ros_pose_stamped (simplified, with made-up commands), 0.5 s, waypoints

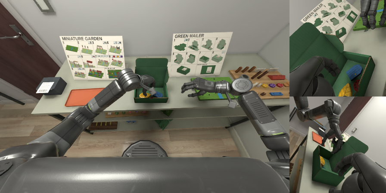R 402 -245 924, 17 47 -87, 30 81 50, 36, tips 14 21 124, 24 73 126, 6 72 125, -10 40 66, -22 39 60. L 429 -27 915, 5 -9 -99, -82 57 -10, 55, tips 15 -12 124, 23 -81 125, 6 -82 125, -10 -40 66, -22 -39 59. Base. Head 0 55. Camera 78 -2 1383, 55 0 -84, 0 -100 0
right_pose: {position: {x: 0.4018, y: -0.2454, z: 0.9240}, orientation: {x: 0.168, y: 0.951, z: 0.255, w: 0.045}}
right_gripper: {position: 0.0364}
right_thumb: {thumb_x: 0.0144, thumb_y: 0.0211, thumb_z: 0.1242}
right_index: {index_x: 0.0235, index_y: 0.0729, index_z: 0.1256}
right_middle: {middle_x: 0.0058, middle_y: 0.0720, middle_z: 0.1253}
right_ring: {ring_x: -0.0100, ring_y: 0.0398, ring_z: 0.0658}
right_little: {little_x: -0.0216, little_y: 0.0395, little_z: 0.0595}
left_pose: {position: {x: 0.4288, y: -0.0271, z: 0.9150}, orientation: {x: -0.462, y: 0.885, z: -0.054, w: 0.001}}
left_gripper: {position: 0.0548}
left_thumb: {thumb_x: 0.0150, thumb_y: -0.0116, thumb_z: 0.1242}
left_index: {index_x: 0.0234, index_y: -0.0812, index_z: 0.1254}
left_middle: {middle_x: 0.0064, middle_y: -0.0815, middle_z: 0.1251}
left_ring: {ring_x: -0.0101, ring_y: -0.0400, ring_z: 0.0660}
left_little: {little_x: -0.0216, little_y: -0.0394, little_z: 0.0590}
base: {forward: 0.0000, left: 0.0000, turn_left: 0.000}
head: {pan: -0.001, tilt: 0.960}

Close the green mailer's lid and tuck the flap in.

right_pose: {position: {x: 0.4014, y: -0.2458, z: 0.9240}, orientation: {x: 0.168, y: 0.951, z: 0.255, w: 0.045}}
right_gripper: {position: 0.0367}
right_thumb: {thumb_x: 0.0146, thumb_y: 0.0216, thumb_z: 0.1243}
right_middle: {middle_x: 0.0058, middle_y: 0.0722, middle_z: 0.1253}
right_ring: {ring_x: -0.0101, ring_y: 0.0397, ring_z: 0.0658}
right_little: {little_x: -0.0213, little_y: 0.0395, little_z: 0.0592}
left_pose: {position: {x: 0.4108, y: 0.0628, z: 0.9117}, orientation: {x: -0.229, y: 0.962, z: -0.151, w: 0.001}}
left_gripper: {position: 0.0546}
left_thumb: {thumb_x: 0.0150, thumb_y: -0.0117, thumb_z: 0.1242}
left_middle: {middle_x: 0.0063, middle_y: -0.0818, middle_z: 0.1251}
left_ring: {ring_x: -0.0102, ring_y: -0.0400, ring_z: 0.0657}
left_little: {little_x: -0.0213, little_y: -0.0395, little_z: 0.0591}
base: {forward: 0.0000, left: 0.0001, turn_left: 0.000}
